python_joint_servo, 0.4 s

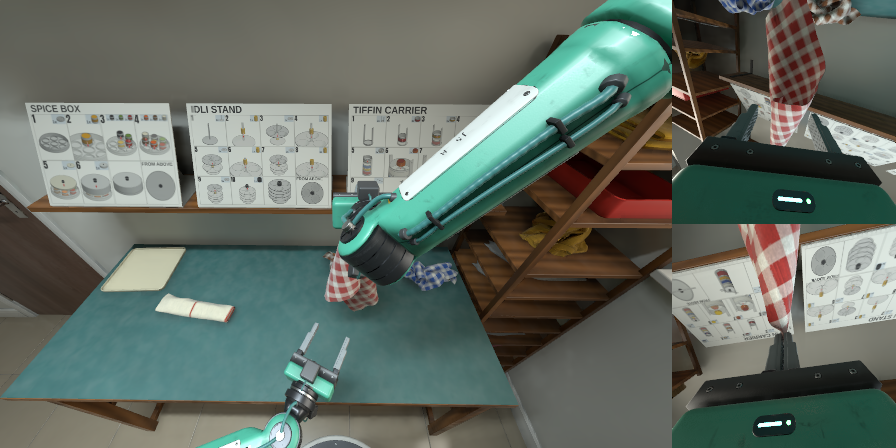R joints 140 9 -129 135 42 -83 138, 536 -51 1358, 97 -1 -25, 1 100 -1, 2. L joints 0 33 -68 120 -83 -46 94, 390 15 1022, 91 -42 4, 42 91 1, 74. Torso joints 830. Base. Head 0 42. Camera 137 1 1627, 74 0 -67, 0 -100 0
right.servo_j([2.435, 0.162, -2.253, 2.363, 0.727, -1.454, 2.417])
right.gripper.move(0.002)
left.servo_j([-0.004, 0.570, -1.188, 2.086, -1.451, -0.807, 1.633])
left.gripper.move(0.074)
torso.move(0.830)
base.move(0.000, 0.000, 0.000)
head.move(0.000, 0.733)

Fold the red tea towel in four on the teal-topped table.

right.gripper.move(0.000)
left.servo_j([0.081, 0.478, -1.228, 1.876, -1.809, -0.907, 1.956])
left.gripper.move(0.056)
